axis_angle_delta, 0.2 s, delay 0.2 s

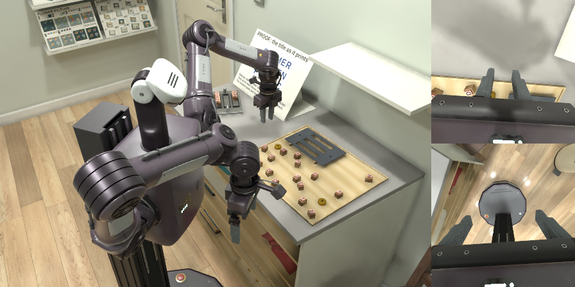R 306 -30 229, 0 0 -100, 0 -100 0, 110. L 163 641 86, 0 1 -100, 54 84 1, 30. Base. Camera 531 -653 1004, -34 71 -62, 92 40 -4

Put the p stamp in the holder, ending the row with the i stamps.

right position: 0.0 0.0 0.0; rotation: 0.85 -0.53 0.00 0.1
left position: 9.4 -8.5 -1.0; rotation: -0.06 -0.03 1.00 13.3
base: 0.0 0.0 0.0
